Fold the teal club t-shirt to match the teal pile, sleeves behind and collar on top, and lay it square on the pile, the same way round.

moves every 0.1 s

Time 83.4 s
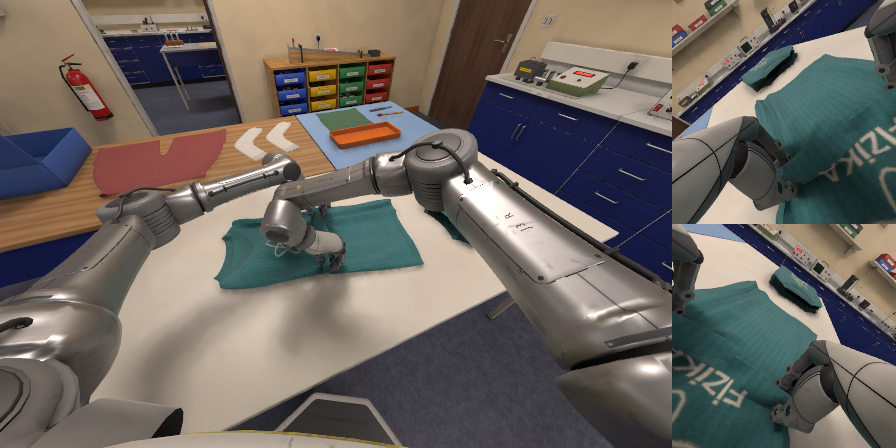C546 R499640349500600500598500521008t515531635i526554635m506555636r489552632e547550330 L488640399500600500402500479011t515470635i526445636m507443636r489448632e408579329 E506546

Rt502516496i497495498m500497498 L499503498i499501500m500506500
Rt504533488i495486494m499493495 Lt501495500i499501500m500504500
Rt506547477i493477488m499488492 Lt503477494i497512496m499505497
Rt507547476i494475487 Lt505460484i495521490m499510493
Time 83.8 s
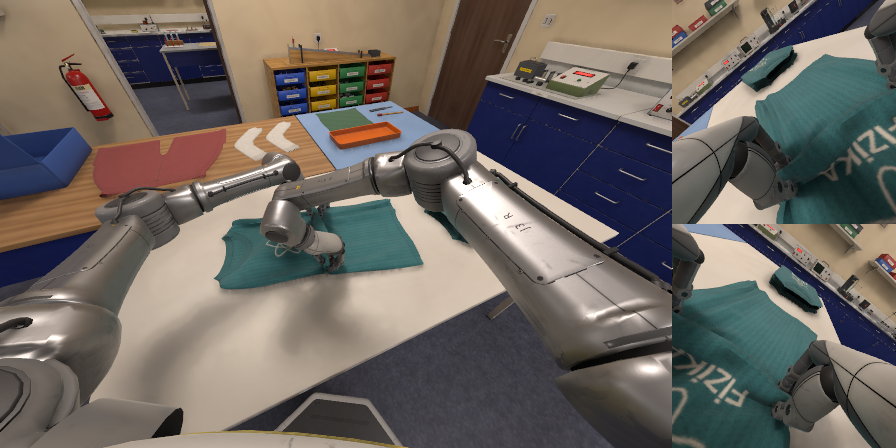C546 R499640348499600500598500521003t516534634i524553635m507554635r489552632e547551330 L488640399500600500402500479006t515469635i524447635m507446636r489448632e408579329 E506546

Rt507547475m499487493 Lt507450475i493526485m499514491
Rt507547475 Lt507452476i493525486
Rt507548475i493475486m498486493 Lt507453476
Rt507548475 L501504499t507453476
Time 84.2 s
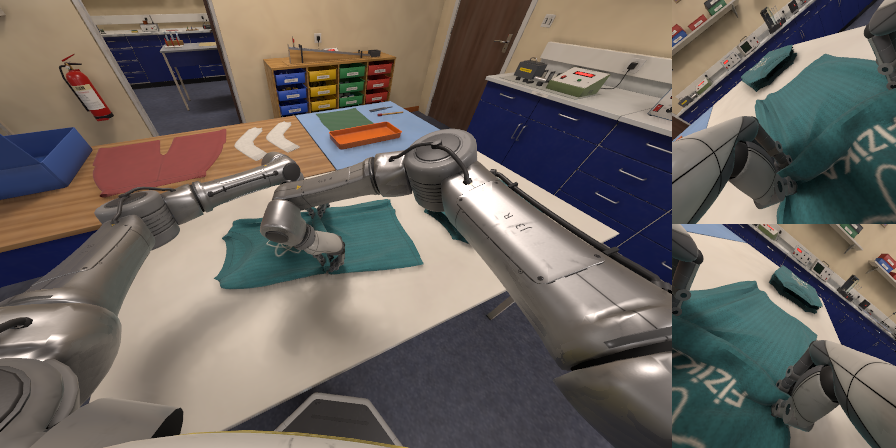C546 R499640348499600500598500521002t516535634i525552635m505555635r488553632e547551330 L488640399500600500402500479004t516466634i525448635m503446635r489448632e408579329 E506546

Rt507548475m500485492 Lt507453476
Rt507548475 L501503499t507453476i492525486
Rt507548475 Lt507453476
Rt507548475 Lt507453476
Rt507548475i492474486 Lt507453476
Rt507548475 Lt507453476m502515493
